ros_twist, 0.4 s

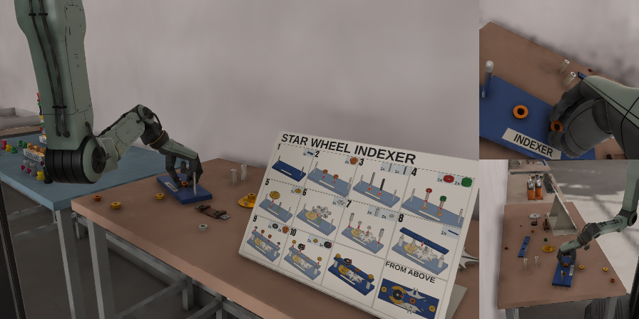R 427 294 37, 6 5 -100, 99 -13 5, 15, tips 19 38 148, 32 72 150, 9 73 150, -14 52 67. Base. Camera 7 -821 442, 47 84 -27, 87 -49 -1

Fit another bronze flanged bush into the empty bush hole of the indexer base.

twist: {linear: {x: 0.007, y: 0.007, z: -0.005}, angular: {x: -0.15, y: 0.17, z: 0.00}}
gripper: {position: 0.000}
thumb: {thumb_x: 0.003, thumb_y: 0.002, thumb_z: 0.000}
index: {index_x: -0.002, index_y: -0.001, index_z: 0.000}
middle: {middle_x: 0.000, middle_y: 0.000, middle_z: 0.000}
ring: {ring_x: 0.000, ring_y: 0.000, ring_z: 0.000}
cmd_vel: {linear: {x: 0.000, y: 0.000}, angular: {z: 0.000}}
